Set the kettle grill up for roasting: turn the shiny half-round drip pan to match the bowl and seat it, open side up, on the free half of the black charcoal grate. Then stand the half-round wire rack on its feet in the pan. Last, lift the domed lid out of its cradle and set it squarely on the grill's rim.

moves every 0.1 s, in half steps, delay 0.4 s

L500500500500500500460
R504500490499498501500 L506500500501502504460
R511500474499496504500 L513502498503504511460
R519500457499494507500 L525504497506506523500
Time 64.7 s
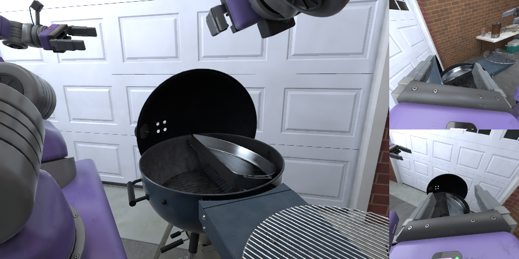C518 R518488360493507599592463509094e465445273 L420492461600507495492539408094e352468393

R525502446499492510500 L535506495507508532464
R526502442497490511500 L544508495509512539500
R526500442496490513500 L547510495512514542500
R526500442497490511500 L548514497512514545500
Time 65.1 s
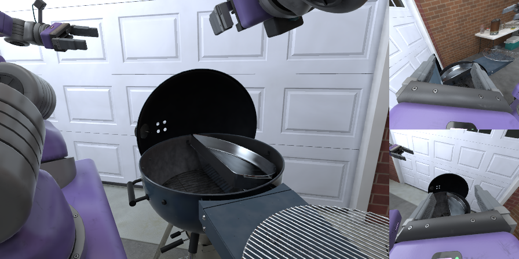C518 R520488355490508599593466512094e466445273 L423492461598516492486540410072e356464394

R526500442497490511500 L548518499512514545500
R523502450497490509500 L548522502512514545500
R518500462499492507500 L550526504510514547500
R511498477499496504500 L548530505510514547500
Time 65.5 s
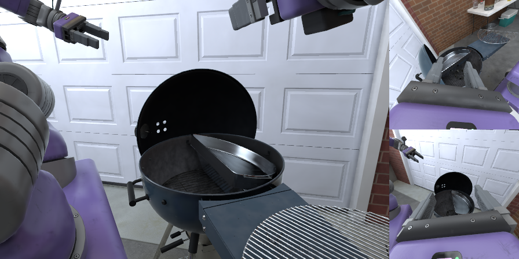C518 R526488342482509598595474520094e472447273 L432494460587547486465540415050e369454396

L550534509512514545500
R500500500 L551540511513516544500
L554546511512516545500
R500500500 L558552512512518545500
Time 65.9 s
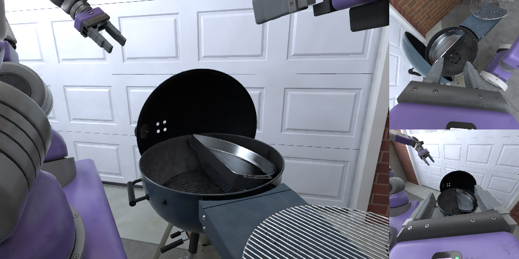C518 R530488333476509597595480525094e477448274 L443500461563575482443530423050e384449400

L562560516513520544500
L567570518513520541500
L572578515512522537500
L572584512510524532500
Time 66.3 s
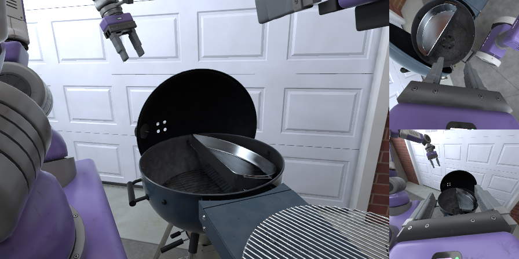C518 R530488333476509597595480525094e477448274 L455510463531594484426514434050e402447407

L572588509510522530500
L571590505509520523500
L572592501506520517500
L569592498503518511500
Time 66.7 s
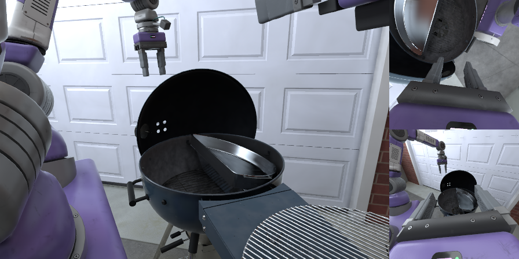C518 R530488333476509597595480525094e477448274 L471527467501599490415496448050e427451414

L569594492503516506500
L569596489501512501500
L571596485499510496500
L566590484496506493500
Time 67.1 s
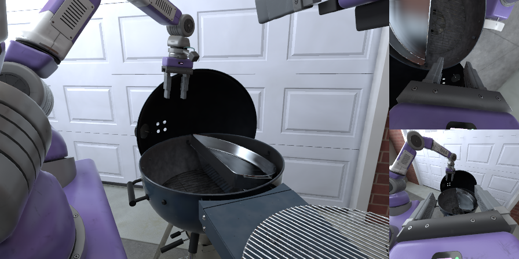C518 R530488333476509597595480525094e477448274 L486547467485599495409485461050e449462417

L558582484497504492500
L547564487497502492500
L532544490498500493500
L518524496
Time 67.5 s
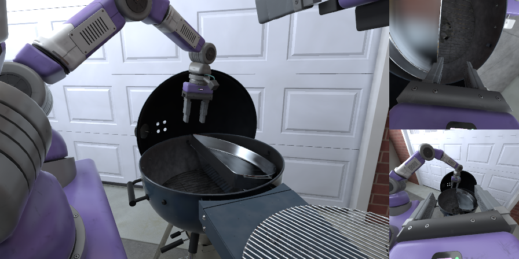C518 R530488333476509597595480525094e477448274 L501568464486599495406485469050e462476420

L506508497500500497500
hold
hold
L500502500
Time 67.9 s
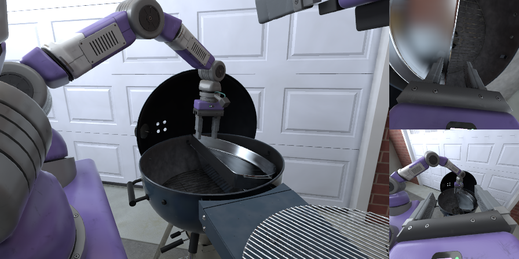C518 R530488333476509597595480525094e477448274 L509579462490599494405489470050e467483421

L500518500
L503536500
L503552500
L503562497
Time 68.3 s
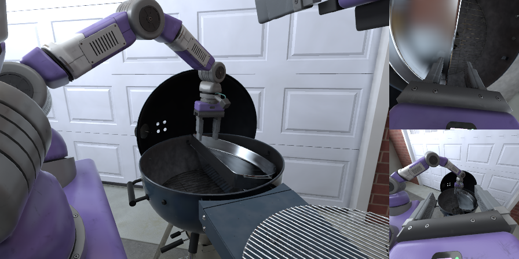C518 R530488333476509597595480525094e477448274 L509579462491599494405490470050e466483421

L503556497501500499500
L499546499
L497536500
L499530499
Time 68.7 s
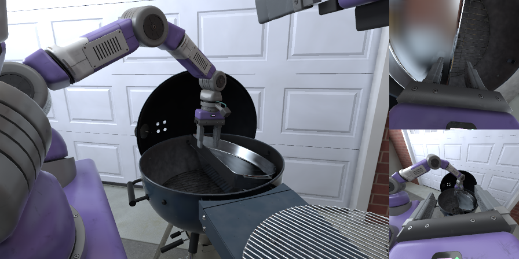C518 R530488333476509597595480525094e477448274 L510589461491599494405489470050e469490423

L500516497
L499506499
hold
hold
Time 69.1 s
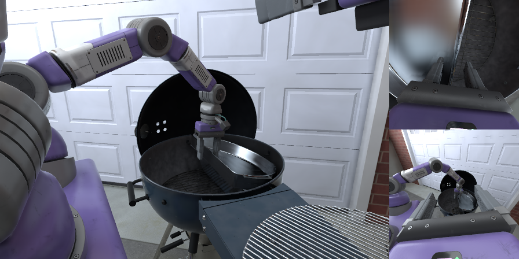C518 R530488333476509597595480525094e477448274 L510598461491599495405490470050e471494424

L500500500500500500460
L500500500500500500460
L500498500500500500460
hold
L500500500
L500500500500500500461
hold
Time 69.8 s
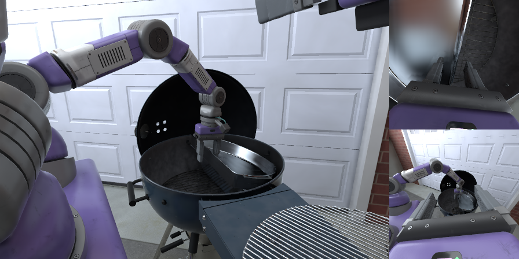C518 R530488333476509597595480525094e477448274 L509599461491599495405490470050e471495424

hold
hold
hold
hold
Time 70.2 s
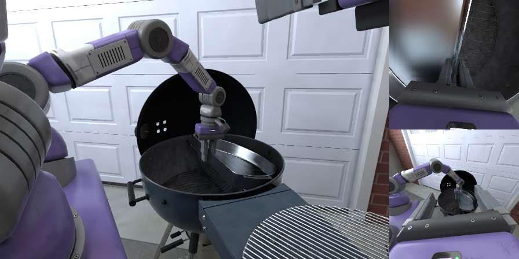C518 R530488333476509597595480525094e477448274 L509599461491599495405490470010e471495424

L500498500
hold
hold
hold
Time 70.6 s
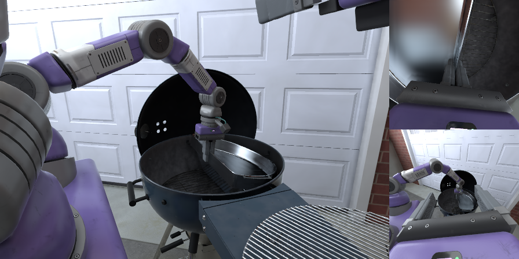C518 R530488333476509597595480525094e477448274 L509599461491599495405490469007e471495424

hold
hold
L500496500
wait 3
L494486497501502496500
L487476496504504493500
L487462496506504491500
L493450499506504489500
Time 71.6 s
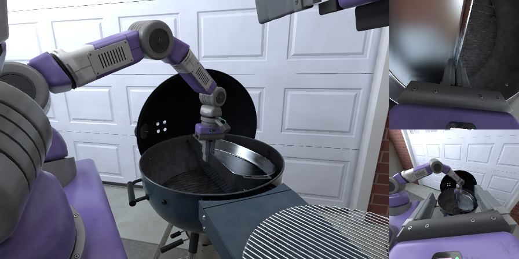C518 R530488333476509597595480525094e477448274 L509599461491599494405489469007e471495424

L501432501505504486500
L504432501505504486500
L507446501506504489500
L504462501
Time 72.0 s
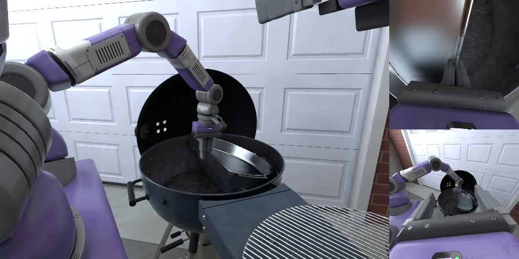C518 R530488333476509597595480525094e477448274 L506594460492600496405492471009e468487422

L501478501503502494500
L501488501
L501494501501500493500
hold
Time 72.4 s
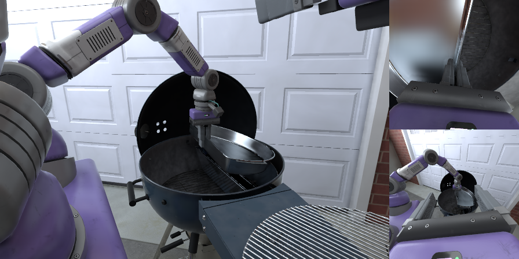C518 R530488333476509597595480525094e477448274 L507583460497600499403497474008e464478420

L501494501503500491500
L503490500503508491500
L501484501503518491500
L500478503501530493500
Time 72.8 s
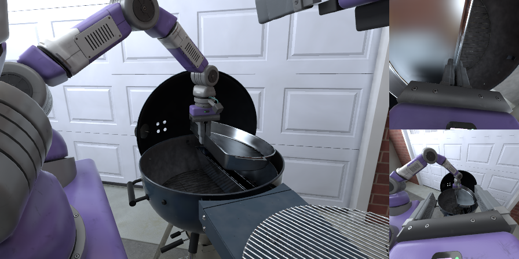C518 R530488333476509597595480525094e477448274 L507581460498600499403498475008e463478420

L500474503501540493500
L501472501501546493500
L500472503501546493500
L499476504501546493500
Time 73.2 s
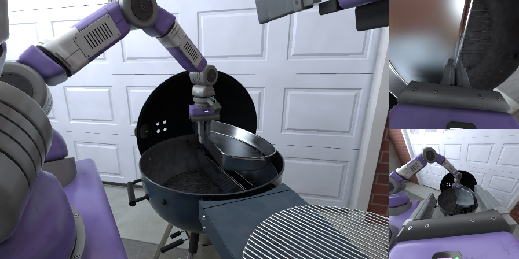C518 R530488333476509597595480525094e477448274 L506580461499600500401499485008e461476421

L500480503500548494500
L501486501500550494500
L501490501500550494500
L503492500499548496500
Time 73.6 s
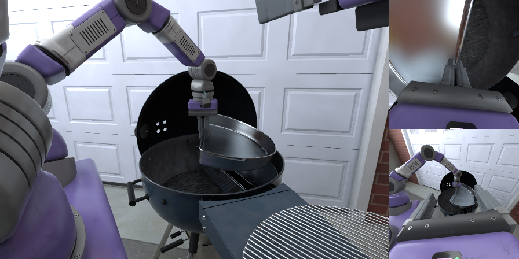C518 R530488333476509597595480525094e477448274 L506576461500600500402500521008e457474422

L504492501496546496500
L504492501496548496500
L506494503497548494500
L508494500494548494500
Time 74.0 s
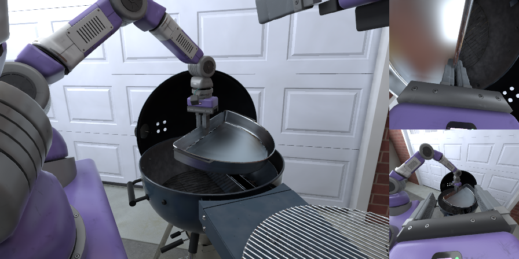C518 R530488333476509597595480525094e477448274 L506574462500600502418499557008e455474424

L508494500494548497500
L508494500494548497500
L510494501496550496500
L510494501494550497500
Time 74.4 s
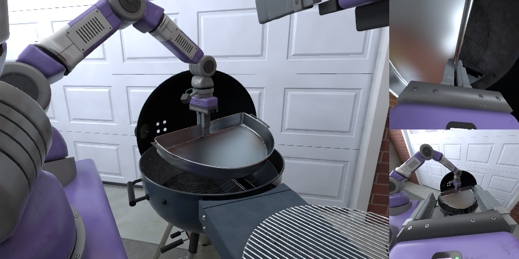C518 R530488333476509597595480525094e477448274 L507574463501600501445499584009e454475427

L508494500494548500500
L511494500494548500500
L510494498496548499500
L510494498496548499500
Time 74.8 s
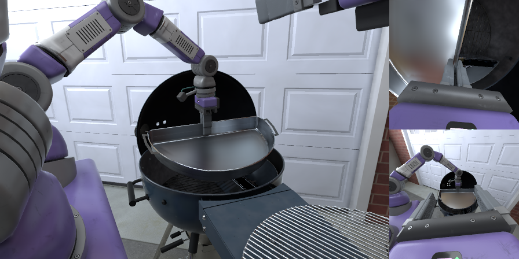C518 R530488333476509597595480525094e477448274 L509574463501600501482500598009e453477429

L511494497494548500500
L510496498493550502500
L508496497494550503500
L507494498494548503500
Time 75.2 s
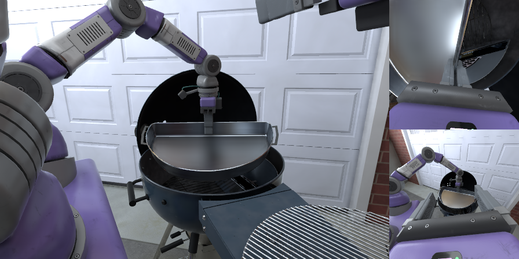C518 R530488333476509597595480525094e477448274 L512574464501600501521499598009e454480431

L507494496494548503500
L504494496496548504500
L504494496497548503500
L503494497497544503500
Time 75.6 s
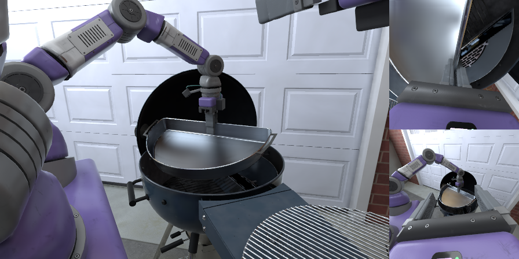C518 R530488333476509597595480525094e477448274 L514574464501600500557500582009e454483433

L501494496497540506500
L501494496497530506500
L500494497497518506500
hold
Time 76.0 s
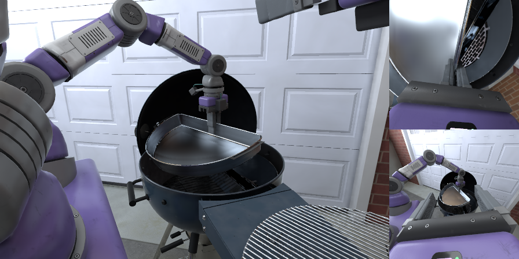C518 R530488333476509597595480525094e477448274 L516574464501600499583499555009e454485434

L497494497499502507500
hold
hold
hold
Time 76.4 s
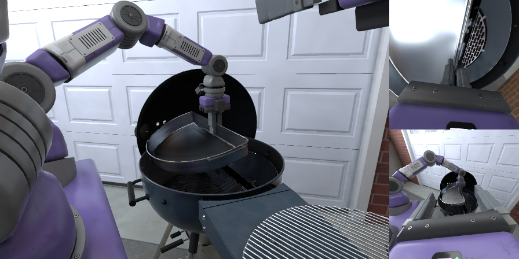C518 R530488333476509597595480525094e477448274 L517574463500600499593500537009e454486435

hold
L496494496
hold
hold
hold
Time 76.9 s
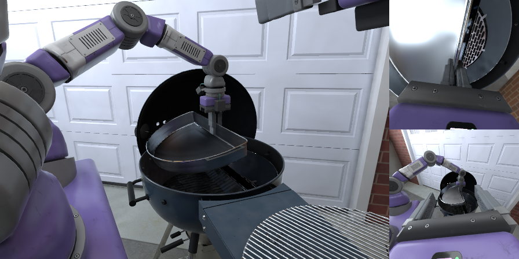C518 R530488333476509597595480525094e477448274 L517574463500600499593500537009e454486434

L497510500501502499500
L499528501504500490500
L499544504508498483500
L501552504508498480500
L497558500506500489500
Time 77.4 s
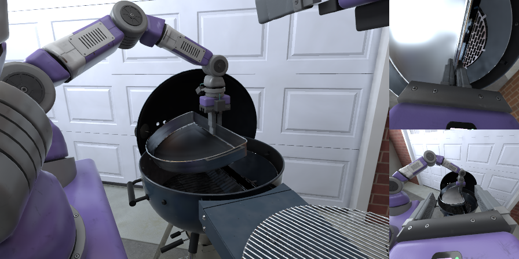C518 R530488333476509597595480525094e477448274 L517574463500600500593500537009e454485435

L491562497501500499500
L489560494497500506500
L486558495496500510500
L486548495495500514500
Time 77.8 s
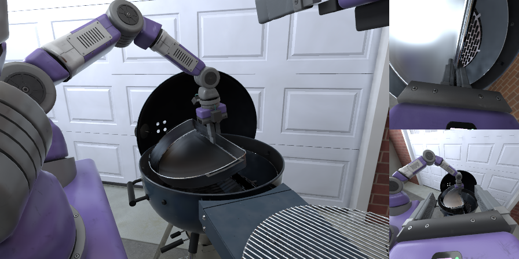C518 R530488333476509597595480525094e477448274 L517586464516598507591482536008e451486437

L486542495493500518500
L487538493490500521500
L486538492490500521500
L487534493493498518500
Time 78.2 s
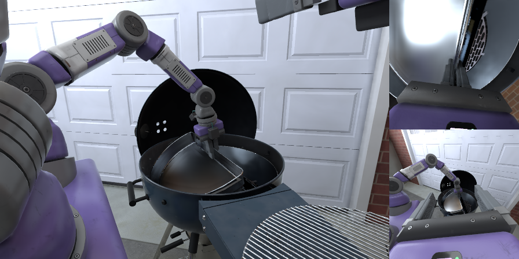C518 R530488333476509597595480525094e477448274 L515600463515599507592483536008e454494438

L490530496496500516500
L494524497
L496520499
L496518499497498506500
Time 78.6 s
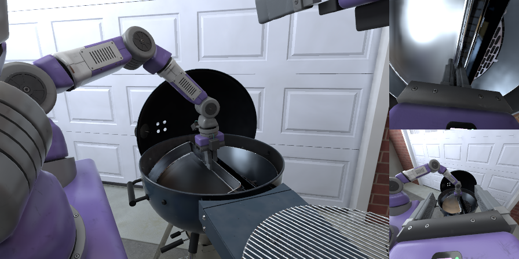C518 R530488333476509597595480525094e477448274 L513610462503600501593496537008e459503439

L494522497
L493524499
L493524499
L490524499
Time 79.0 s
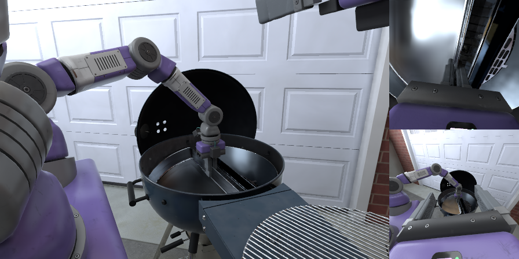C518 R530488333476509597595480525094e477448274 L513616462499600501593500537008e461509438

L489522497
L486514497
L484510499
hold
